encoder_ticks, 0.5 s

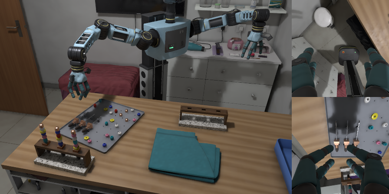R joints 51 125 -72 76 -68 74 110, 171 -746 1020, 6 -12 -99, 92 39 1, 28, tips 19 -22 131, 19 22 131, -19 22 131, -19 -22 131. L joints 112 27 -94 62 -75 105 -54, 561 183 1140, 0 0 -100, 0 -100 0, 112, tips 19 66 131, 19 -66 131, -19 -66 131, -19 66 131. Torso joints 694. Base. Camera 1225 -1138 1657, -67 53 -52, 62 78 0
2627,3469,1232,2908,1277,2886,3296,28,19,-22,131,19,22,131,-19,22,131,-19,-22,131,3324,2359,978,2759,1192,3237,1438,112,19,66,131,19,-66,131,-19,-66,131,-19,66,131,694,0,0,2048

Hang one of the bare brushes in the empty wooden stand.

2659,3424,1136,2866,1273,2816,3265,27,19,-22,131,19,22,131,-19,22,131,-19,-22,131,3325,2359,978,2758,1193,3238,1437,112,19,66,131,19,-66,131,-19,-66,131,-19,66,131,694,0,0,2048
